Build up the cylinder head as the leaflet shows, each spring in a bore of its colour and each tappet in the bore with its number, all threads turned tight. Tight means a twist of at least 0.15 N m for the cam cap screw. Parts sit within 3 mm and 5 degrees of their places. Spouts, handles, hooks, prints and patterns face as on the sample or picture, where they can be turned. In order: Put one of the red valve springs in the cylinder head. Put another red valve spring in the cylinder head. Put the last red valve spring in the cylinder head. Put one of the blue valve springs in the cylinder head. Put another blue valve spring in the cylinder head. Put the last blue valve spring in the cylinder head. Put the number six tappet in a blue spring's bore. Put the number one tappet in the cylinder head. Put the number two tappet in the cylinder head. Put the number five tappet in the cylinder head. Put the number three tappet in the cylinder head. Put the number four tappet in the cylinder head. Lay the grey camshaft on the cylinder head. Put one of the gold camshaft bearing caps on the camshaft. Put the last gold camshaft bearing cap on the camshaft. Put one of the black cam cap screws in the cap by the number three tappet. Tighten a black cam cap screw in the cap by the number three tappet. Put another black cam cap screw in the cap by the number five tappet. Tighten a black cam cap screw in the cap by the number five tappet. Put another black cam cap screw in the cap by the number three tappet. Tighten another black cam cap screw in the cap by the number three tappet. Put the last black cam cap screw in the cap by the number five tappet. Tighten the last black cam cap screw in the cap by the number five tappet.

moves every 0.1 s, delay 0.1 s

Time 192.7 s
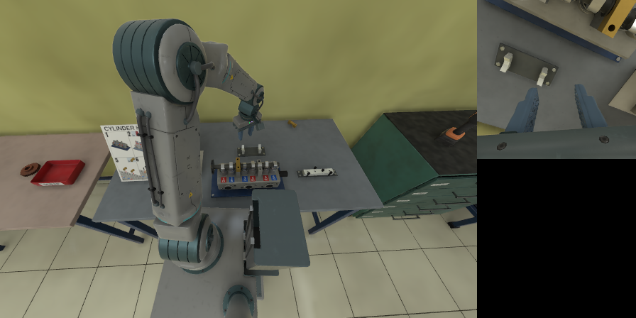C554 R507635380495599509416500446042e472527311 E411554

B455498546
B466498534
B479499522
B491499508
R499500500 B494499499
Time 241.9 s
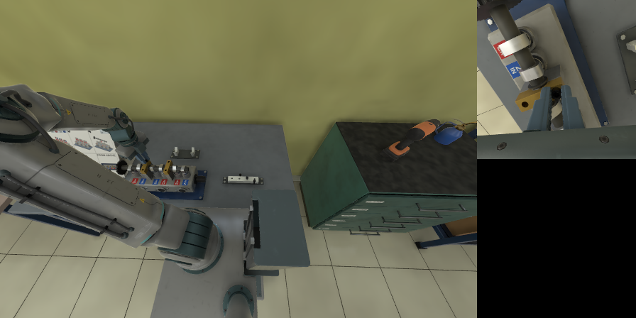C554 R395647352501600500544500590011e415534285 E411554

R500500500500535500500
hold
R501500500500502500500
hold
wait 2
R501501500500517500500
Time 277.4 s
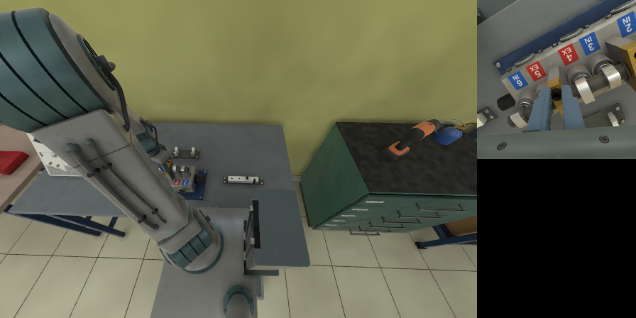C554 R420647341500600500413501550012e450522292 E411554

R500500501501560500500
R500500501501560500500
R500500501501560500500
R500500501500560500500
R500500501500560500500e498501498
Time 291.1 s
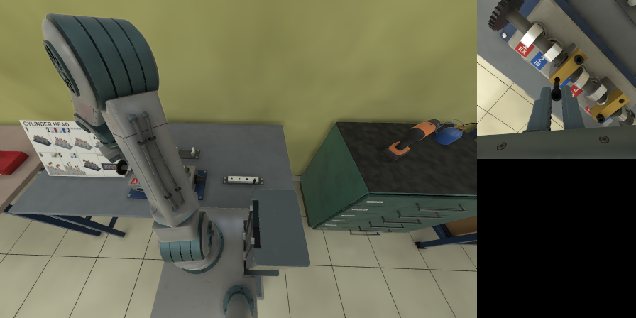C554 R395636341500600500568500574011e457525306 E411554

R501505500
R501510500
R500511500
R500510501
R500509500
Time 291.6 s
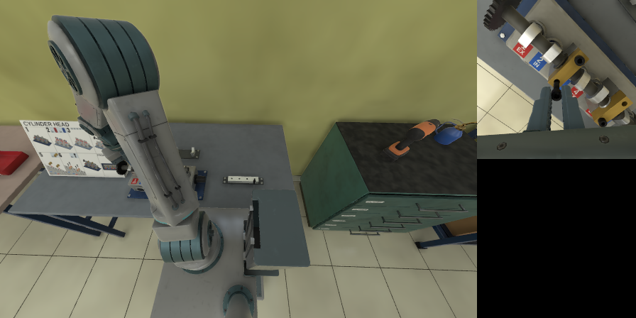C554 R395639341500600500568500573011e457526308 E411554

R500510500
R500510500
R500510500
R500508500
R500507499
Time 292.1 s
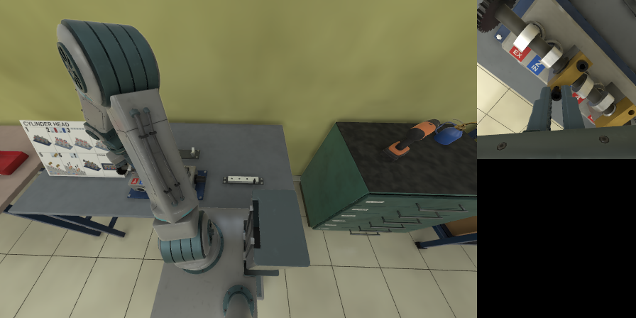C554 R395645341500600500568500573011e455528312 E411554

hold
hold
R501504500499523500500
R501504500500547500500
R501504500500557499500
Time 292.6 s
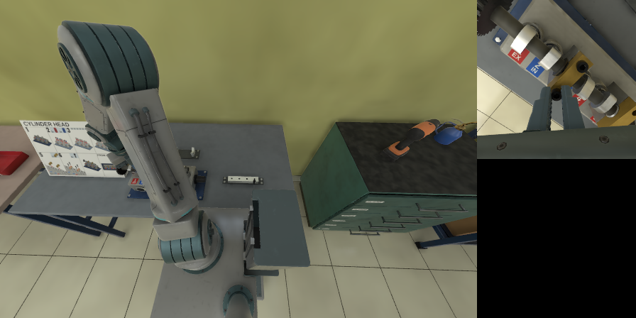C554 R395646342499600500577501564011e454528312 E411554

R501504499500558499500
R501504499500559500500
R501504499500559500500
R500504499499558500500
R500504500499558500500
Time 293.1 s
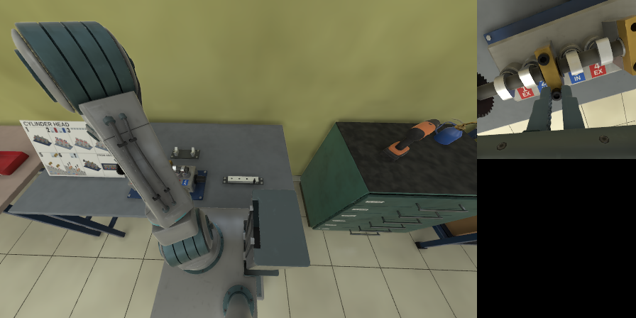C554 R395646342499600501589501455011e447526305 E411554

R500504500499558500500
R500504500500558499500
R500504500500558499500e493501496
R500504500500559500500
R500504500500559501500
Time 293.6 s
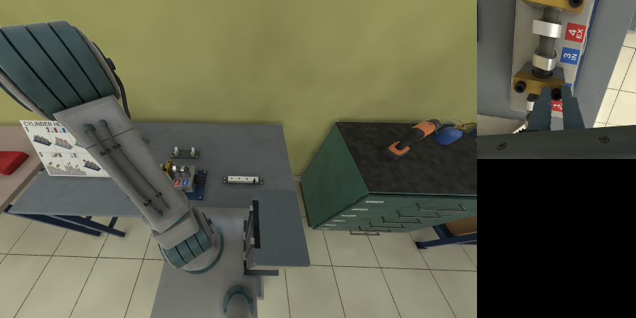C554 R395646342500600501515501401011e444526302 E411554

R500504500500558500500
R500504500500558500500
R500504501500558500500
R500504501500559500500
R500504501500559500500
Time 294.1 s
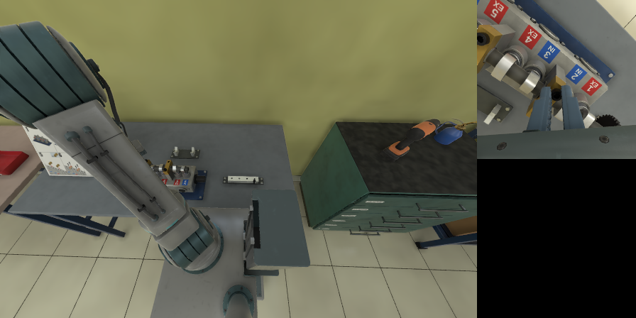C554 R395646341500600501420500440011e441525298 E411554

R500504501500558500500
R500504501500558500500
R500504501500558500500
R500504501500559500500
R500504501500559500500
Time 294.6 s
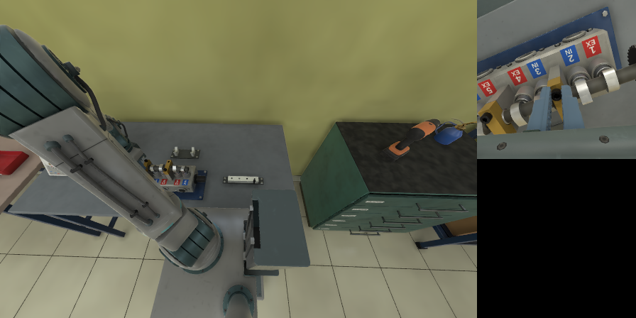C554 R395646341500600500413500550011e436526293 E411554

R501504501501558500500
R501504501501558500500e492501496
R501504501500559500500e492502496
R501504501500559500500
R501504500500558499500
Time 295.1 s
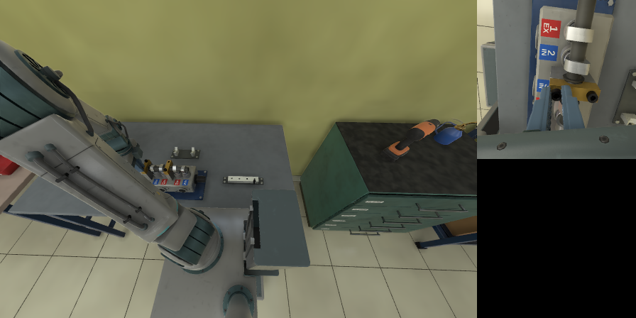C554 R395646341500600500503500600011e432526289 E411554

R501504500500558500500
R501504500500554500500
R501504500500535499500
hold
hold
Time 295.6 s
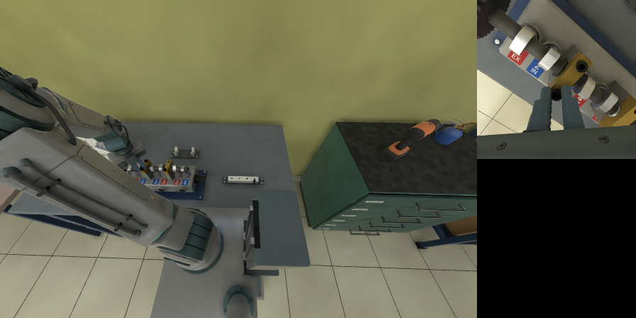C554 R395646342500600500575500566011e428527286 E411554

R501504500500501500500
hold
R501504500500500500510
hold
hold
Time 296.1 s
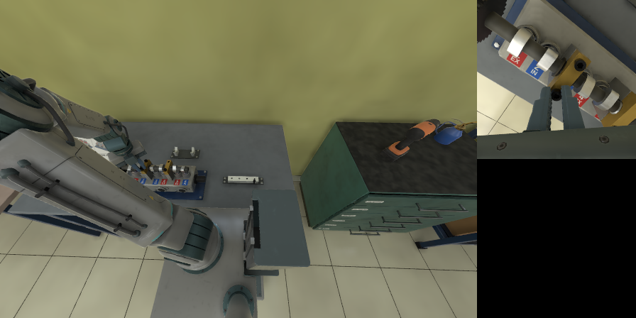C554 R395646342500600501576500565021e427528286 E411554

hold
hold
hold
R499500500500476500500
R500500500500451500500
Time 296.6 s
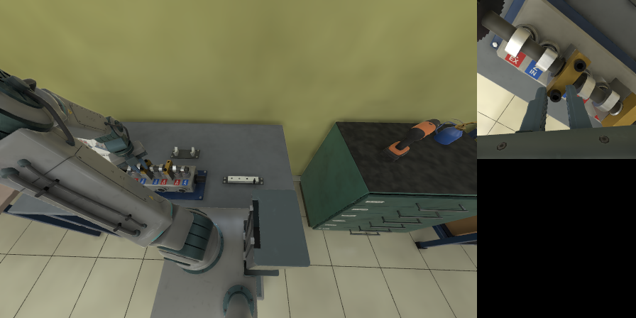C554 R395647341500600501576500565021e427528286 E411554

R501499500500442500500
R500499500500441500500
R499500500500441500500
R500500500500441500500
R501500500500441499500
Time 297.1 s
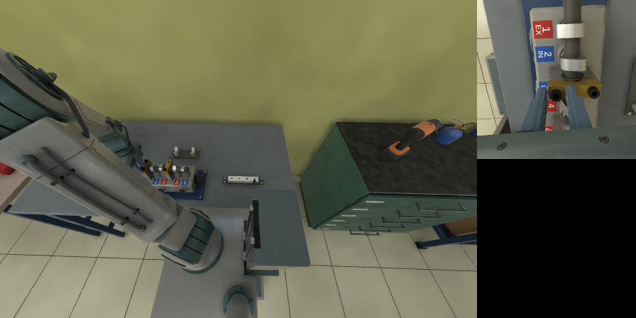C554 R395647341500600501476499597021e433526291 E411554

R500500500500441499500
R499500500499441500500
R500500500499441500500
R501500500500441500500
R500500500500441500500
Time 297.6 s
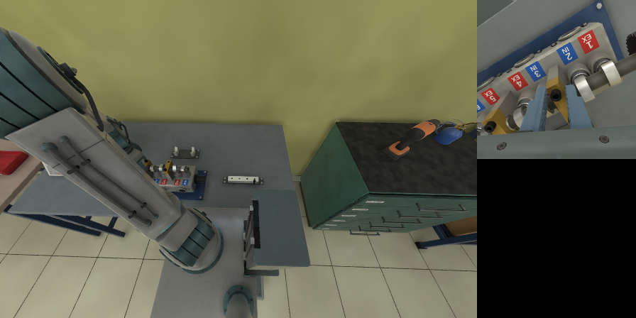C554 R395647341500600500406500533021e436526294 E411554

R500500500500441500500
R500500500500441500500
R500500500500441500500
R500500500500441500500
R500500500500441500500
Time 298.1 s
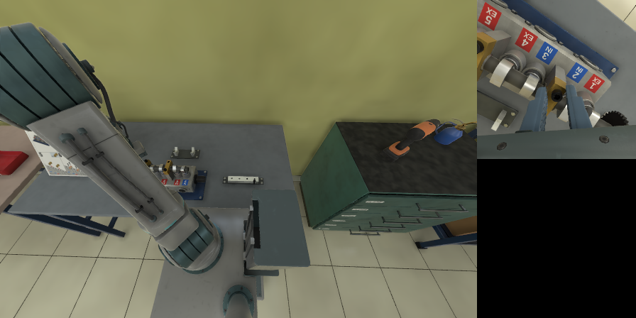C554 R395647341500600501428500431021e440526297 E411554

R500500500500441499500e509500510
R500500500500441499500
R500500500500441500500
R500500500499441500500
R500500500499441500500
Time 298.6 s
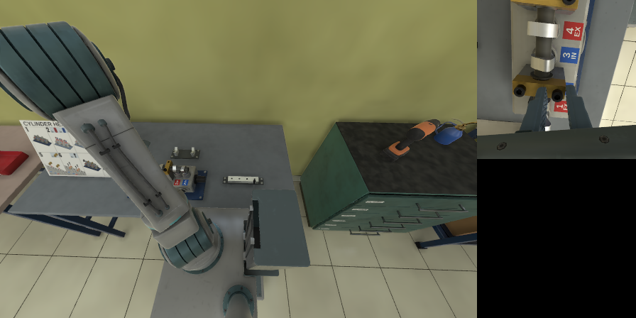C554 R395647341500600500539500408021e445526303 E411554

R500500500500441500500
R501500500500441500500
R500499499500441500500
R500499500500441500500
R500500500500441500500
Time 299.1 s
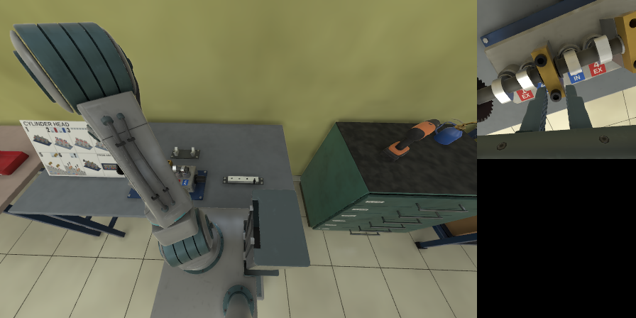C554 R395647341500600500598500481021e448527307 E411554

R500500500500441500500e512504514
R500500500499441500500
R501500500499445500500e516507518
R500500500500465500500
R500500500500487500500
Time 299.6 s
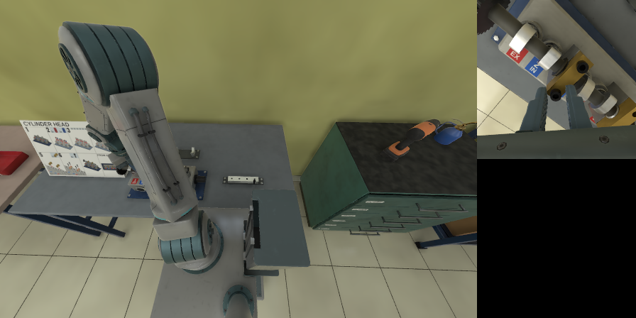C554 R395646341500600500563500578021e455529314 E411554

hold
hold
R500500500500501501479
hold
R500500500500500500500
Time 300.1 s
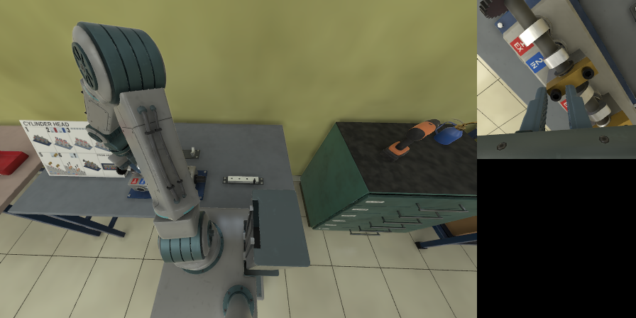C554 R395646341500600500554500584016e456529315 E411554

hold
hold
hold
R500500500500524500500
R500500500500549500500
R500500500500559500500
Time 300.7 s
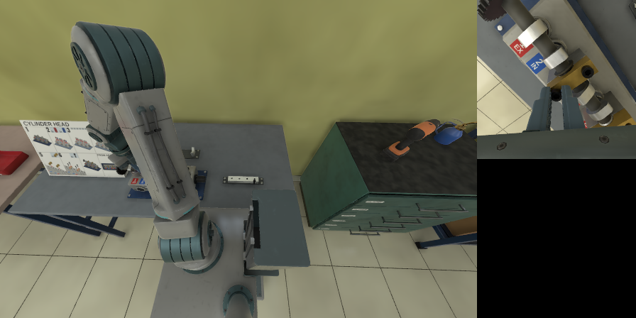C554 R395646341500600500564500577012e455529314 E411554

R500500500500559500500
R500500500500559499500
R500500500500559499500
R500500500500559500500
R500500500501559500500e493498493
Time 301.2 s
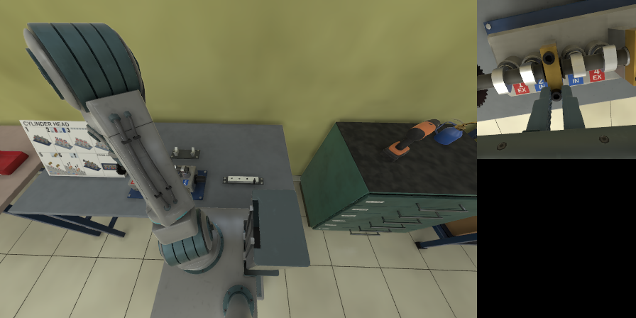C554 R395647341500600500594500467012e448527306 E411554

R500500500500559499500
R500500500500559500500
R500500500500559500500
R500500500500559500500
R500500500500559500500
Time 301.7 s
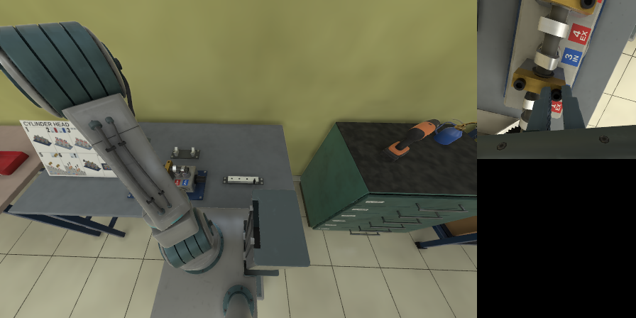C554 R395647341500600500514500401012e444526302 E411554

R500500500500560500500
R500500500500560500500
R500500500500559500500
R500500500500559500500
R500500500500559500500
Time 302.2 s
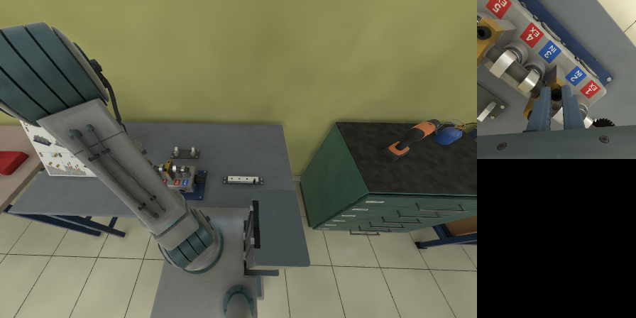C554 R395647341500600500425500434012e441526298 E411554

R500500500500559500500
R500500500500559500500
R500500500500559500500e495501495
R500500500500559500500
R500500500500559500500
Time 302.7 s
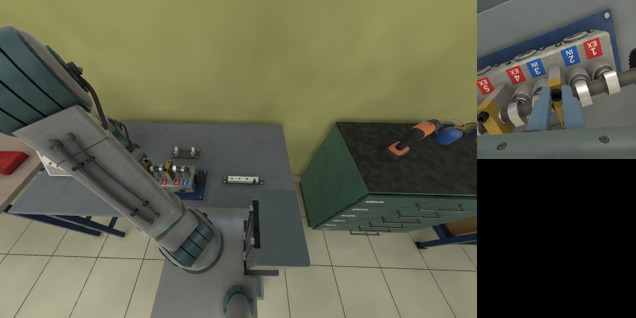C554 R395647341500600500407500537012e437526295 E411554

R500500500500559500500
R500500500500559500500
R500500500500559500500
R500500500500560500500
R500500500500560499500
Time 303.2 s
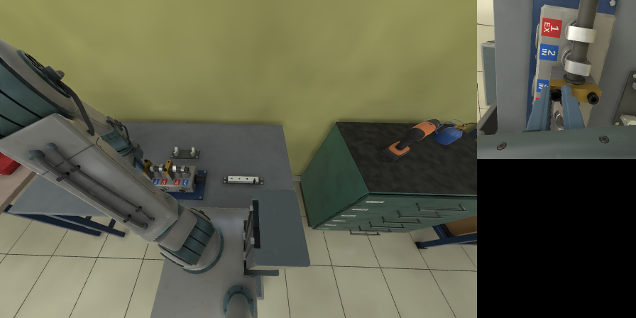C554 R395647341500600500490500600012e433526290 E411554

R500500500500559499500
R500500500500555500500
R500500501501535500500
hold
hold
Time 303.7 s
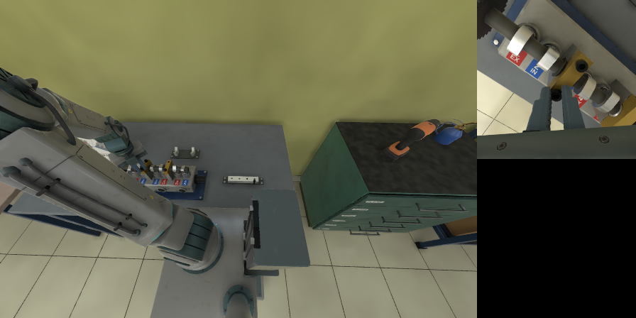C554 R395647341500600500576500565012e427528286 E411554

R500500501500500500500
R500500500500500500510
R500500500500500500509
hold
hold
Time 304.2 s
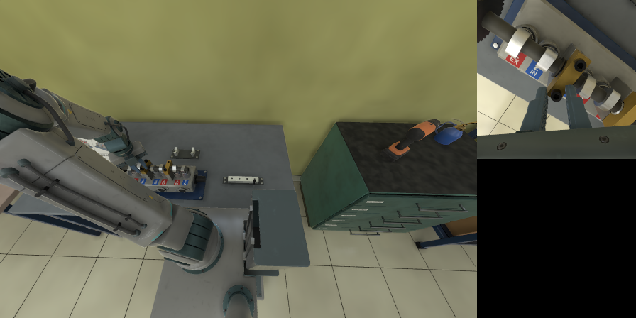C554 R395647341500600500577500563021e427528286 E411554

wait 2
R500500500500475500500
R500500500500451500500
R501499501500441500500
R500499500500441500500
R500500500500441500500
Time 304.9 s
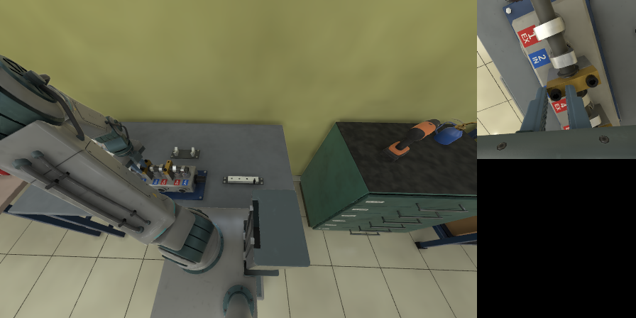C554 R395647341500600500509500600021e431527289 E411554

R500500500500440500500
R500500500499440500500
R500500500499441500500
R500500500500441500500
R500500500500441500500
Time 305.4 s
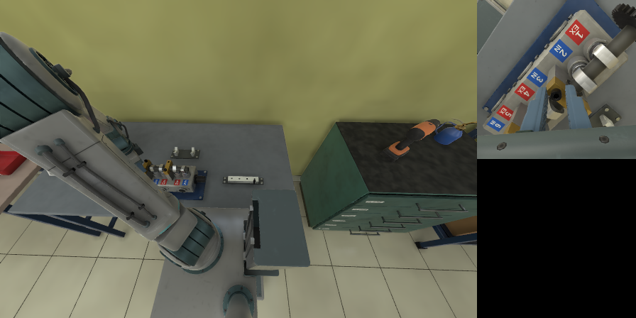C554 R395647341500600500422500562021e435526293 E411554

R500499500500441500500
R500499500500441500500e510499510
R500500500500440500500
R500500500500440500500
R500500500500441500500
